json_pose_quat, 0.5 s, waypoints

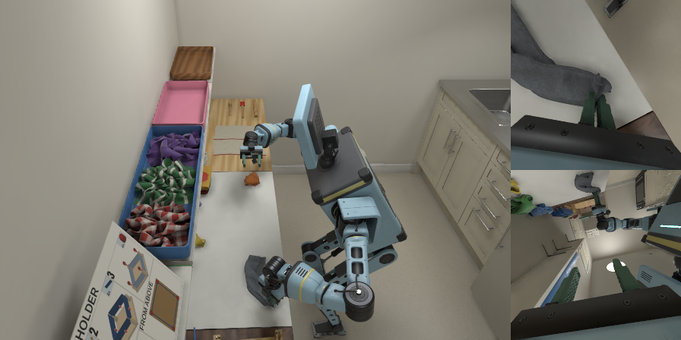R 450 -163 271, 1 100 1, -100 1 0, 60. L 393 404 25, 1 -3 -100, -65 76 -3, 6. Base. Camera 518 1239 1348, -5 -78 -62, -100 5 2
{"right": {"position": [0.450, -0.163, 0.271], "rotation": [0.503, -0.495, 0.500, 0.502], "gripper": 0.060}, "left": {"position": [0.393, 0.404, 0.025], "rotation": [0.000, -0.344, 0.939, -0.015], "gripper": 0.006}, "base": [0.000, 0.000, 0.000]}

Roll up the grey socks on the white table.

{"right": {"position": [0.450, -0.153, 0.277]}, "left": {"position": [0.402, 0.386, 0.090], "rotation": [-0.005, -0.344, 0.939, 0.001]}}
